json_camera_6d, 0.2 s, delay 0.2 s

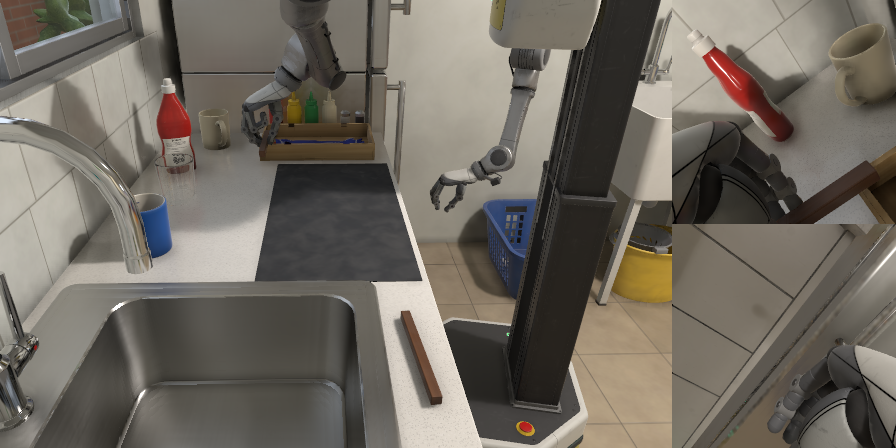R 345 -57 1666, -26 83 50, -95 -31 2, 15, tips 16 35 135, 25 66 135, 7 66 135, -11 66 131. L -174 -204 1242, 0 88 47, 100 -2 4, 8, tips 16 -37 133, 26 -61 135, 6 -61 135, -11 -47 60. Base. Camera 1400, 0 -88 -47
{"right": {"position": [0.345, -0.057, 1.666], "rotation": [-0.175, 0.469, -0.866, -0.950, -0.312, 0.023], "gripper": 0.015, "thumb": [0.016, 0.035, 0.135], "index": [0.025, 0.066, 0.135], "middle": [0.007, 0.066, 0.135], "ring": [-0.011, 0.066, 0.131]}, "left": {"position": [-0.174, -0.204, 1.242], "rotation": [-0.044, -0.474, 0.879, 0.999, -0.021, 0.038], "gripper": 0.008, "thumb": [0.016, -0.037, 0.133], "index": [0.026, -0.061, 0.135], "middle": [0.006, -0.061, 0.135], "ring": [-0.011, -0.047, 0.060]}, "base": [0.000, 0.000, 0.000]}

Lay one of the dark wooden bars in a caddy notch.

{"right": {"position": [0.345, -0.057, 1.666], "rotation": [-0.175, 0.470, -0.865, -0.950, -0.312, 0.023], "gripper": 0.015, "thumb": [0.016, 0.035, 0.134], "index": [0.025, 0.066, 0.135], "middle": [0.006, 0.066, 0.135], "ring": [-0.011, 0.065, 0.131]}, "left": {"position": [-0.145, -0.260, 1.316], "rotation": [-0.031, -0.472, 0.881, 1.000, -0.013, 0.028], "gripper": 0.000, "thumb": [0.019, -0.062, 0.123], "index": [0.023, -0.048, 0.130], "middle": [0.006, -0.050, 0.129], "ring": [-0.011, -0.046, 0.061]}, "base": [0.000, 0.000, 0.000]}
